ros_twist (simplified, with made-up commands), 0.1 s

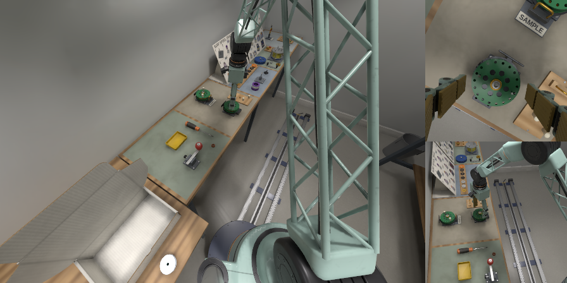R 843 184 90, 0 0 -100, 100 -2 0, 116. Base. Camera 52 219 725, 57 7 -82, 12 -99 0

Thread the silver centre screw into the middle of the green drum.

twist: {linear: {x: 0.000, y: 0.000, z: -0.031}, angular: {x: 0.00, y: 0.00, z: 0.00}}
gripper: {position: 0.116}
cmd_vel: {linear: {x: 0.000, y: 0.000}, angular: {z: 0.00}}
